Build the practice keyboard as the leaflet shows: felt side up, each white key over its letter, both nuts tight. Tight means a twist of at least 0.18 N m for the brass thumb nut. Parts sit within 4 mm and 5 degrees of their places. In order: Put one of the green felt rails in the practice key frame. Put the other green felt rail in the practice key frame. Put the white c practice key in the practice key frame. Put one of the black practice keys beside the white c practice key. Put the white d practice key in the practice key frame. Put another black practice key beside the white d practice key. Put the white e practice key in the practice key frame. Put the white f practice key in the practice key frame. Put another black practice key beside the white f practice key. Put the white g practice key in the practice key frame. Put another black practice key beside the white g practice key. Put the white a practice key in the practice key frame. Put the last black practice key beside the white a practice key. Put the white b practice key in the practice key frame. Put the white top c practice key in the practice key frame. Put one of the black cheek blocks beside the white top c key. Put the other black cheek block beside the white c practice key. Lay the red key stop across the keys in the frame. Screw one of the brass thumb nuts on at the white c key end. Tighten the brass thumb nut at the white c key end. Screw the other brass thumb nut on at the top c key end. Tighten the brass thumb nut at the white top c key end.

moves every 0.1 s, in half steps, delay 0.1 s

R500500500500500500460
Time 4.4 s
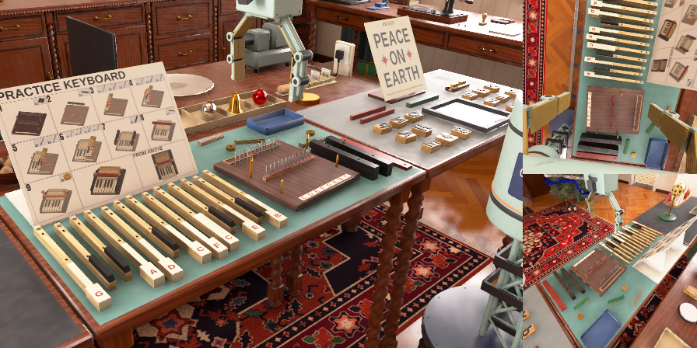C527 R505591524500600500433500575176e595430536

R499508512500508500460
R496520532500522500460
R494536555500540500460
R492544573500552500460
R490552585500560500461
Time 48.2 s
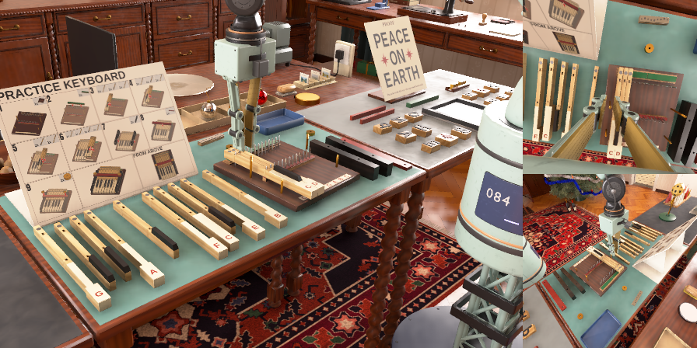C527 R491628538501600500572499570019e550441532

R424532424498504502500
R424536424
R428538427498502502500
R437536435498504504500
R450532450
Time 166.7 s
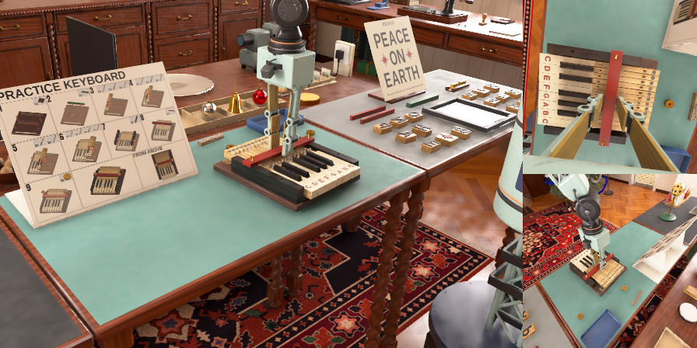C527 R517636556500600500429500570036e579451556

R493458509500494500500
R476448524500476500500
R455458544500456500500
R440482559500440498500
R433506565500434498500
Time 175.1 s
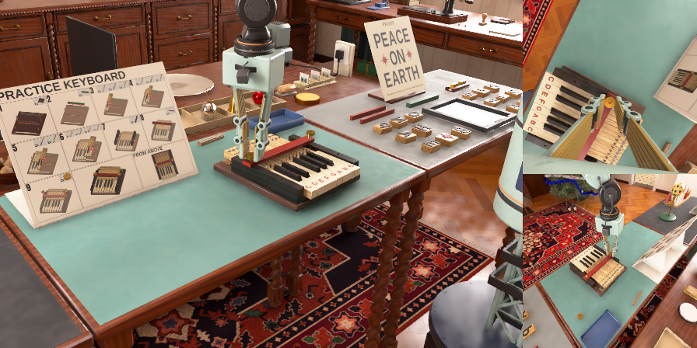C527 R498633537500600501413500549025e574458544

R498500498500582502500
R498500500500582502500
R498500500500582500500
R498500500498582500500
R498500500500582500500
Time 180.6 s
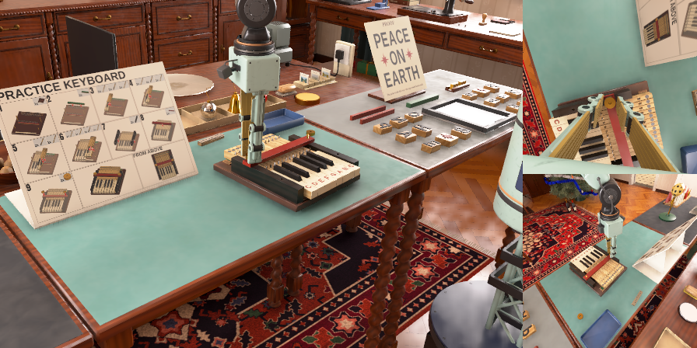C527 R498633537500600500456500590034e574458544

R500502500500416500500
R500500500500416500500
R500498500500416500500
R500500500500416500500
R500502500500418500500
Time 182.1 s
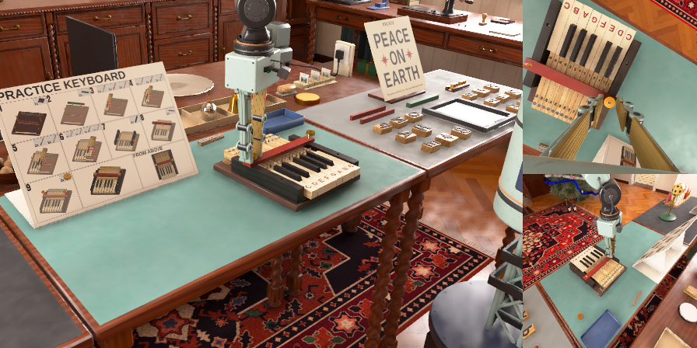C527 R498633537500600500458500409034e574458544

R500500500500498500500
hold
R500500500500500500466
hold
hold
hold
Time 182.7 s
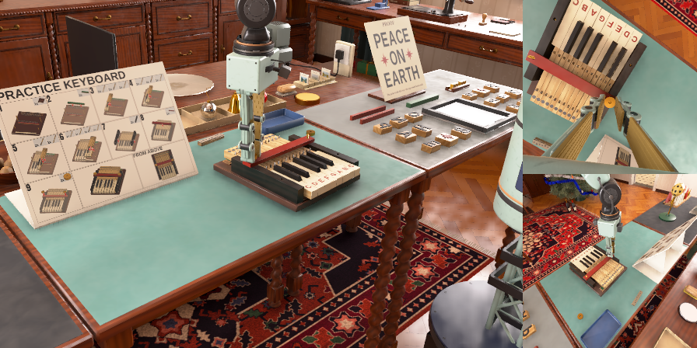C527 R498633537500600500462500408026e574458544

R500500500500506500500
R500500500500534500500
R500500500500566500500
R500500500500582500500
R500500500500584500500
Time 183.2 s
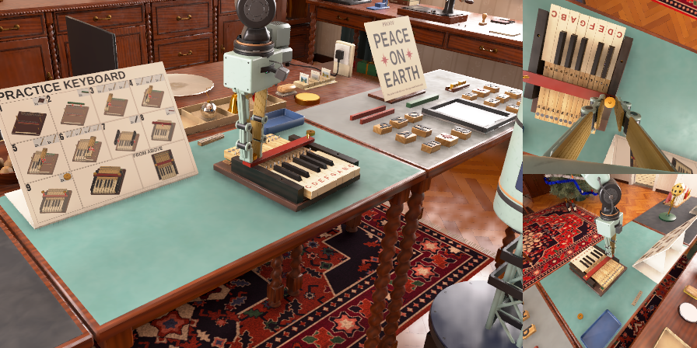C527 R498633537500600500435500424025e574458544

R500500498500584500500
R500500498500584500500
R500500498500584500500
R500500498500584500500
R498500498500584500500
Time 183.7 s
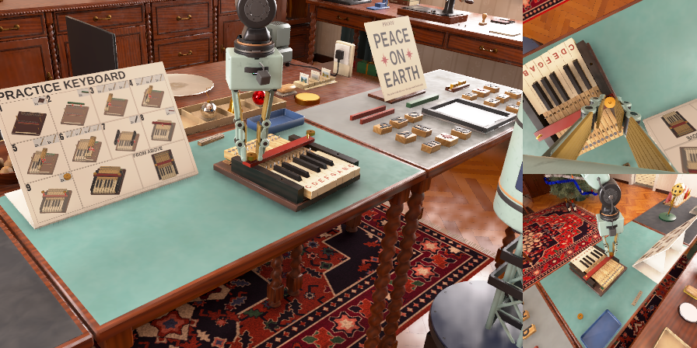C527 R498633537500600500400500490025e574458544

R498500498500584500500
R498500498500584500500
R498500498500584500500
R498500498500584500500
R498500498500584500500
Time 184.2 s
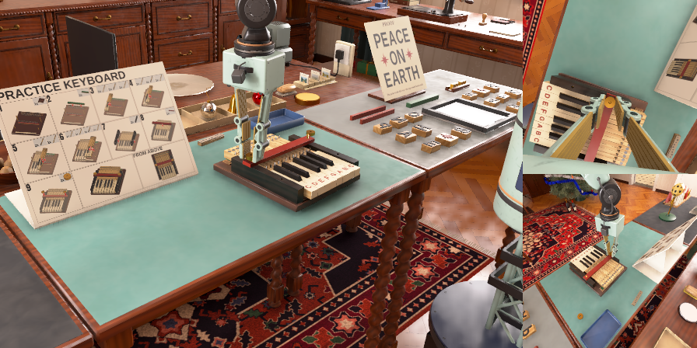C527 R498633537500600500421500562025e574458544

R498500498500584500500
R498498498500584500500
R498498500500584500500
R498498500500584500500
R498498500500584502500
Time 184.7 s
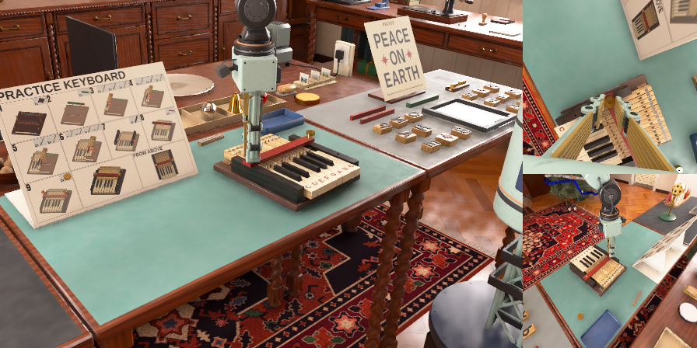C527 R498633537501600500486500599025e574458544

R498498500500584502500
R498498500500584500500
R496498500500584500500
R498498500500584500500
R498498500500584502500
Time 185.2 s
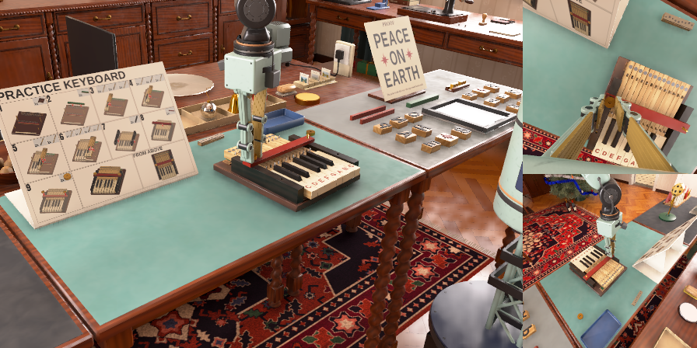C527 R498633537501600500558500581025e574459544

R498498500500584502500
R498498500500584502500
R498498500500584500500
R498498502500584500500
R498498502500584500500
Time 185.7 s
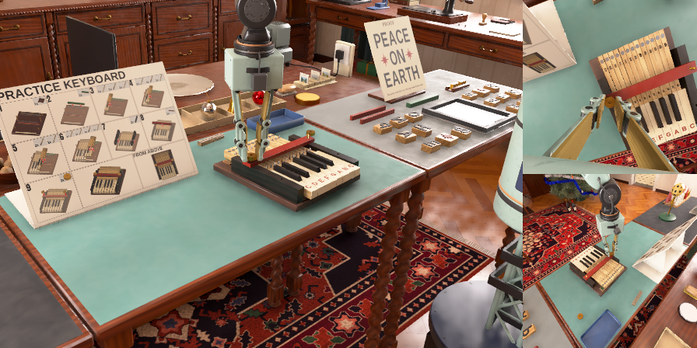C527 R498633537500600500599500511025e574459544

R498498502500584500500
R498498500500584500500
R498498500500584500500
R498498502500584500500
R500498502500584500500
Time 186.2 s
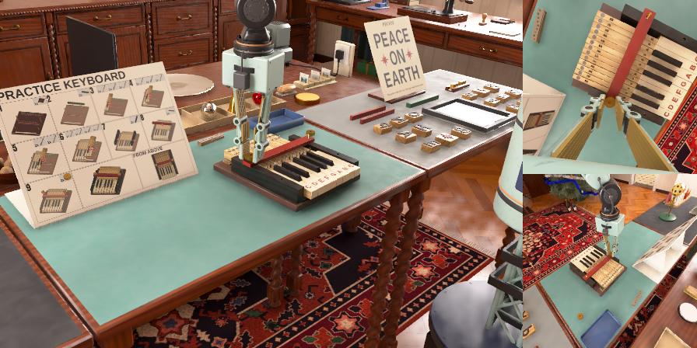C527 R498633537500600500584500445025e574459544

R500498502500584500500
R500498500500578500500
R500498500500550500500
R500498500500520500500
hold
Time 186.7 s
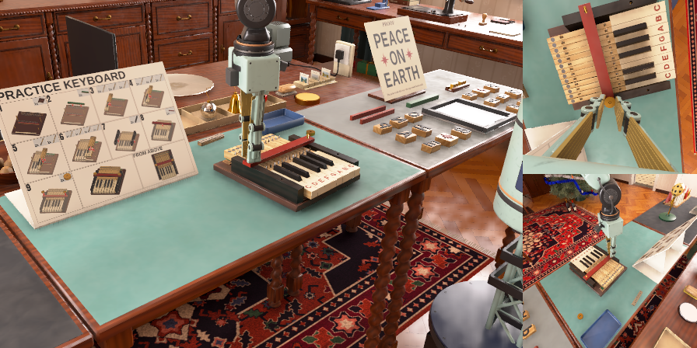C527 R498633537500600500538500408025e574459544

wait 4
R500496500
hold
hold
R500496500500500500510
R500496500500500500509
hold
hold
hold
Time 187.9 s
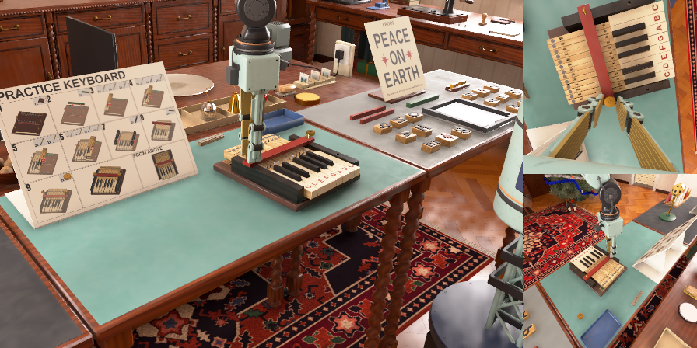C527 R498632537500600500538500407034e574458544

hold
R500500500500482500500
R500500500500448500500
R500500500500424500500
R500500500500416500500
R500500500500416500500
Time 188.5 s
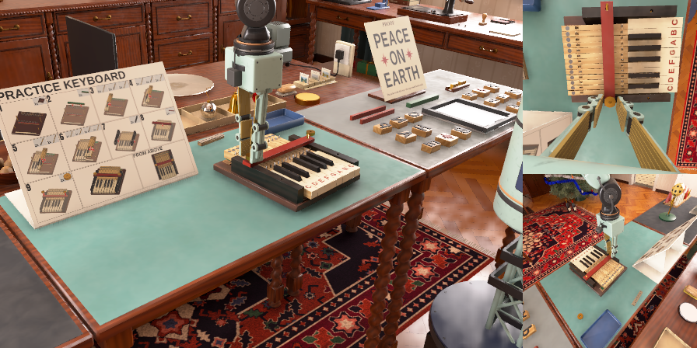C527 R498633537500600500564500423034e574458544

R500500500500416500500
R500500500500416500500
R500500500500416500500
R500500500500416500500
R500500500500416500500
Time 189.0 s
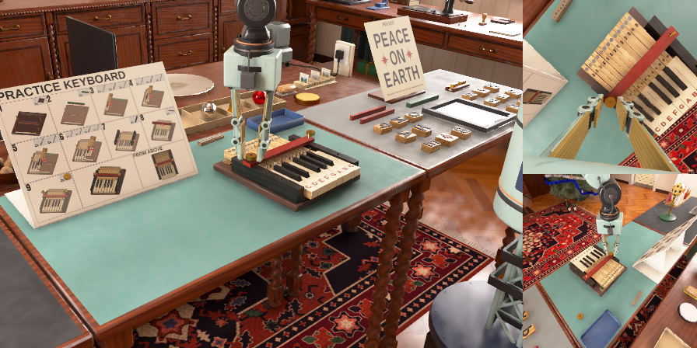C527 R498633537500600500599500489034e574458544

R500500500500416500500
R500500500500416500500
R500500500500416500500
R500500500500416500500
R500500500500416500500
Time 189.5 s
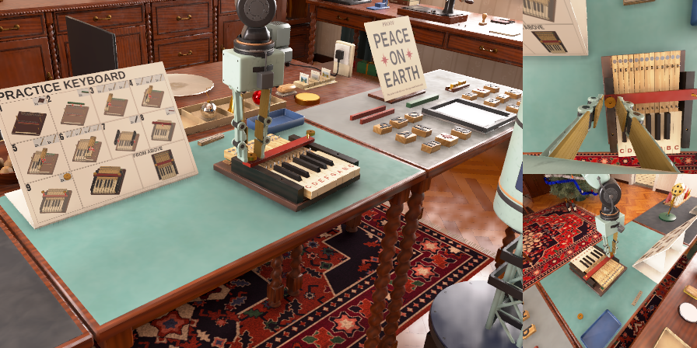C527 R498633537500600500579500561034e574458544

R500500500500416500500
R500500500500416500500
R500500500500416500500
R500500500500416500500
R500500500500416500500
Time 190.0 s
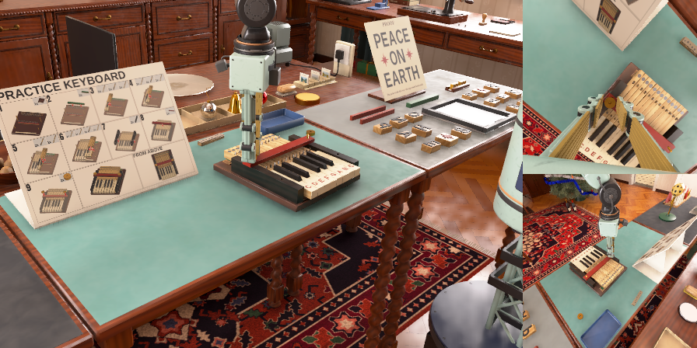C527 R498633537500600500515500599034e574458544

R500500500500416500500
R500500500500416500500
R500500500500416500500
R500500500500416500500
R500500500500416500500
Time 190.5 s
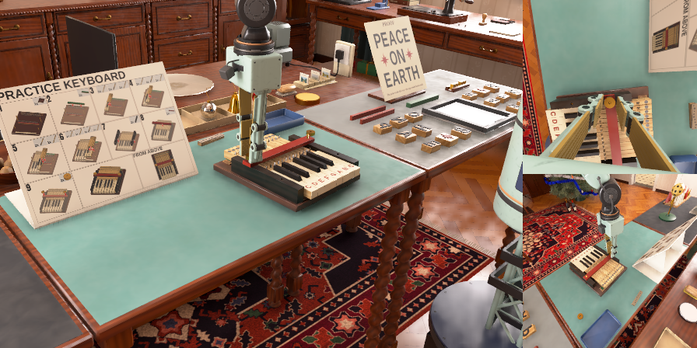C527 R498633537500600500442500582034e574458544

R500500500500416500500
R500500500500418500500
R500500500500416500500
R500500500500416500500
R500500500500416500500
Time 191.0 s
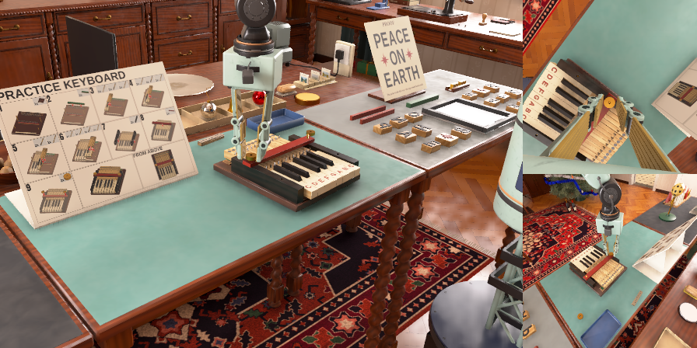C527 R498633537500600500402500519034e574458544

R500500500500416500500
R500500500500416500500
R500500500500416500500
R500500500500418500500
R500500500500418500500
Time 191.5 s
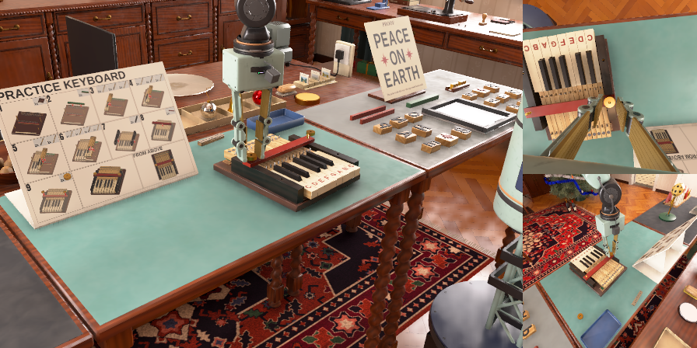C527 R498633537500600500416500446034e574458544

R500500500500416500500
R500500500500434500500
R500500500500466500500
hold
hold
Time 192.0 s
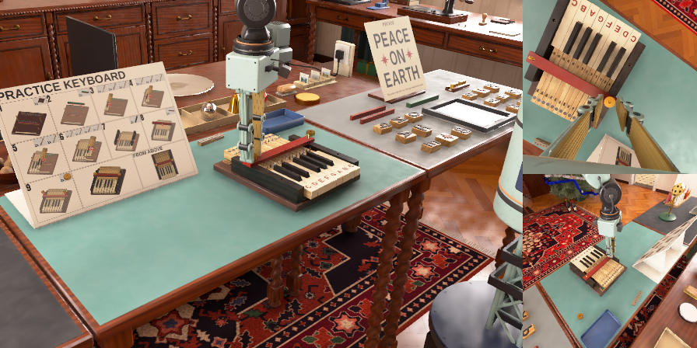C527 R498633537500600500461500408034e574458544

hold
hold
R500502500
hold
hold
hold
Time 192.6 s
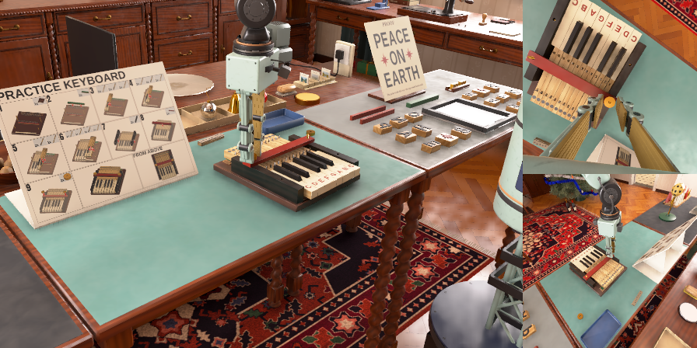C527 R498633537500600500461500408034e574458544

R500500500500500500466
hold
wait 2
R500500500
hold
R500500500500506500500
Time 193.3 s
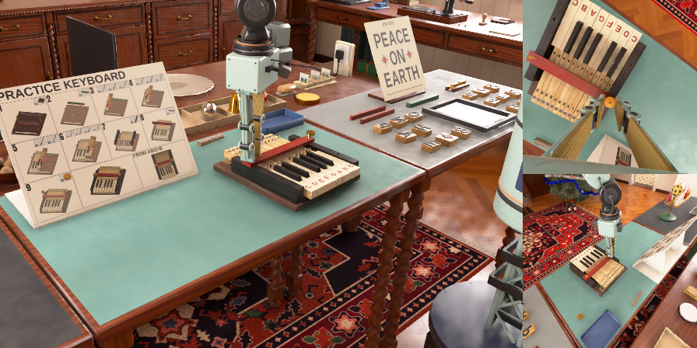C527 R498633537500600500461500408025e574458544

R500500500500534500500
R500500500500564500500
R500500500500580500500
R500500500500584500500
R500500500500584502500
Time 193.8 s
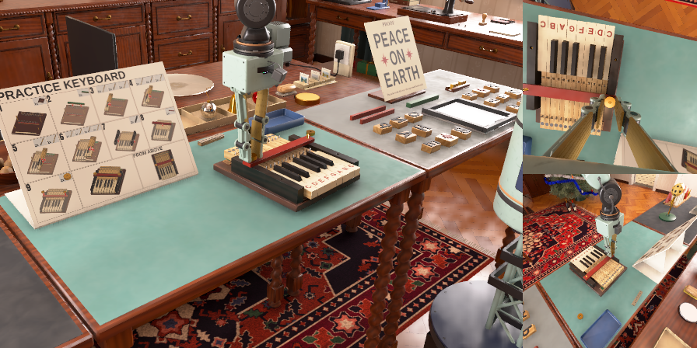C527 R498633537500600500424500434025e574459544

R500500498500584502500
R500500498500584500500
R500500498498584500500
R498500500498584500500
R498500500500584500500
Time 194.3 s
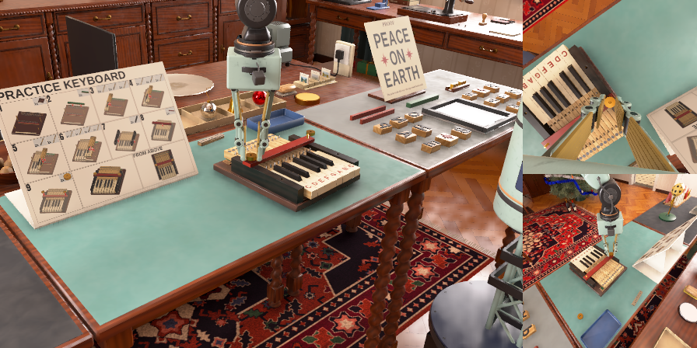C527 R498633537500600500400500505025e574458544

R498500498500584500500
R498500498500584500500
R498500498498584500500
R498500498498584500500
R498500500500584502500
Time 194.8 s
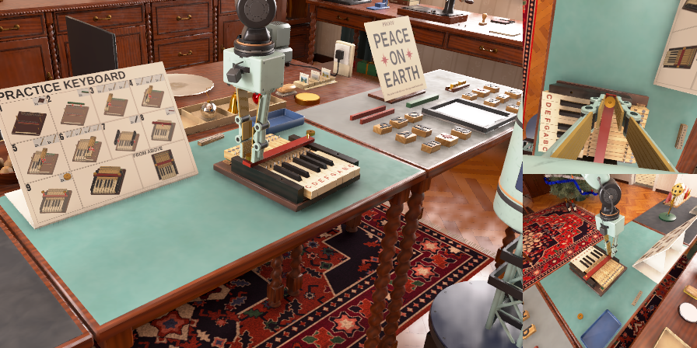C527 R498633537500600500431500573025e574458544

R498500498500584500500
R498500500500584500500
R498500500500584500500
R498500500500584502500
R498500500500584502500
